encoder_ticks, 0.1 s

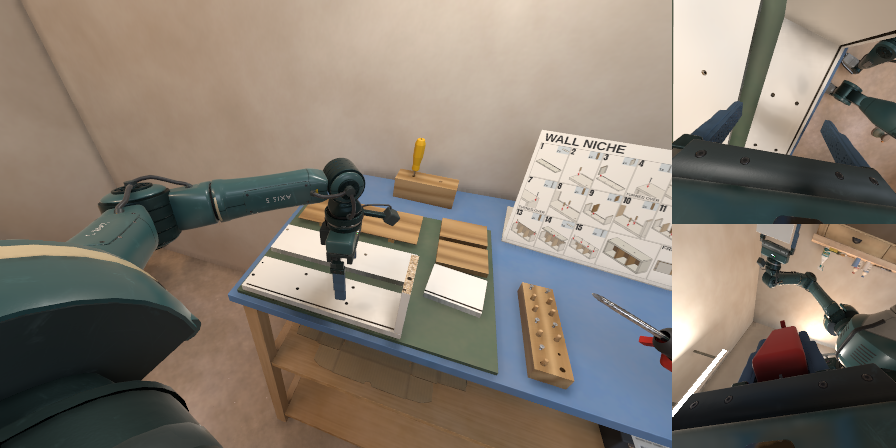R joints 46 50 -59 74 -8 84 -133, 459 -184 1033, -16 95 26, -88 -2 -48, 42. L joints 59 55 -65 98 -103 90 -28, 462 283 892, -2 -7 -100, -92 -39 4, 110. Torso joints 413. Base. Head 36 38. Camera 100 50 1354, 64 46 -62, 58 -81 0
2572,2622,1379,2888,1960,3009,532,42,2724,2671,1309,3162,873,3071,1733,110,413,0,0,2048,2452,2480

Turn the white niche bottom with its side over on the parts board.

2572,2623,1379,2889,1961,3008,532,32,2709,2675,1278,3191,821,3059,1680,110,413,0,0,2048,2451,2481
